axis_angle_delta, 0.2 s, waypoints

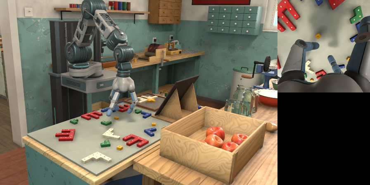R 501 -178 78, 0 1 -100, 98 22 0, 46, tips 0 -33 157, 124 0 138, 0 33 157, -124 0 138. Base. Camera 1306 -1052 507, -61 74 -28, 77 64 3

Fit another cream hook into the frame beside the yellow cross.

position: 2.2 -5.3 -0.3; rotation: -0.15 -0.19 0.97 2.1; gripper: 4.6; thumb: 0.0 0.0 0.0; index: 0.0 0.0 0.0; middle: 0.0 0.0 0.0; ring: 0.1 0.0 0.1
base: 0.0 0.0 0.0
